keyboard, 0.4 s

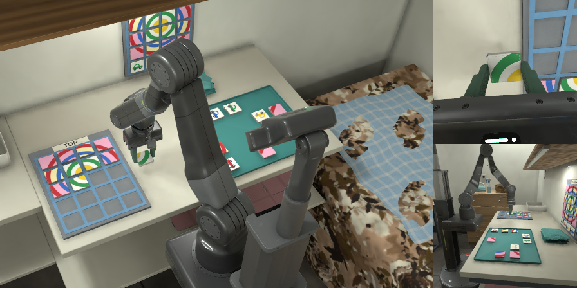R -132 1396 1217, 0 100 0, -88 0 -47, 50. Base. Camera 1473, 5 74 68, 100 -7 0

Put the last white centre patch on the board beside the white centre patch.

> a90 f7 s30 x3
